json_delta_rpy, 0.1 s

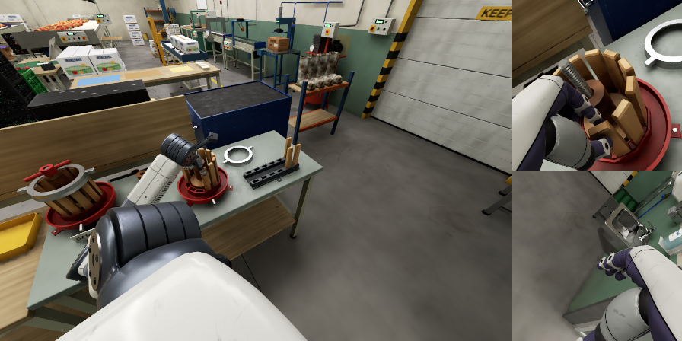R 491 -426 548, 0 0 -100, 100 0 0, 96, tips 15 -12 123, 21 106 124, 4 106 125, -13 107 122, -28 104 102. L 280 595 173, 22 -4 -97, -19 -98 0, 4, tips 17 -32 124, 18 -58 126, 7 -45 63, -10 -43 56, -22 -42 51. Head 50 43. Camera 104 63 649, 48 56 -68, 76 -65 0

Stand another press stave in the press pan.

{"left": {"position": {"x": 0.2, "y": -0.6, "z": 11.7}, "grip": 0.17, "thumb": {"thumb_x": -0.9, "thumb_y": 3.0, "thumb_z": 0.1}, "index": {"index_x": -1.2, "index_y": -3.9, "index_z": 0.0}, "middle": {"middle_x": 0.0, "middle_y": 0.7, "middle_z": 3.2}, "ring": {"ring_x": 0.1, "ring_y": 1.3, "ring_z": 3.1}, "little": {"little_x": 0.1, "little_y": 1.5, "little_z": 1.8}}}
